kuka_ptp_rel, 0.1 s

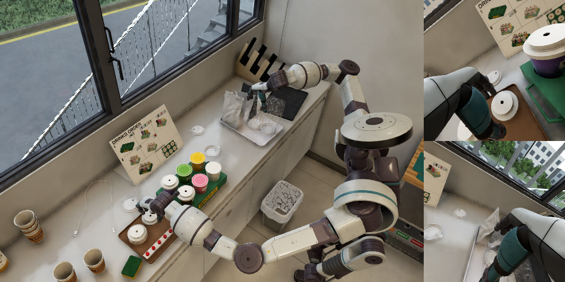R joints 148 82 -115 125 -115 92 -101, 583 -470 340, 0 -1 -100, 77 -64 0, 116, tips 21 -10 153, 30 126 155, 6 126 155. L joints 82 29 -51 61 56 -60 1, 965 238 76, -1 0 -100, -94 33 0, 75, tips 21 -10 153, 30 -106 155, 6 -106 154. Torso joints 502. Base. Camera 431 1090 1579, 18 -68 -71, -96 -27 1

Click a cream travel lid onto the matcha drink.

R: PTP_REL {A1 -0.03, A2 -0.03, A3 -0.02, A4 -0.08, A5 0.00, A6 -0.06, A7 -0.03}
L: PTP_REL {A1 0.88, A2 -1.10, A3 -0.05, A4 -1.56, A5 -0.09, A6 -0.11, A7 -0.38}
L: GRIP(75.7)
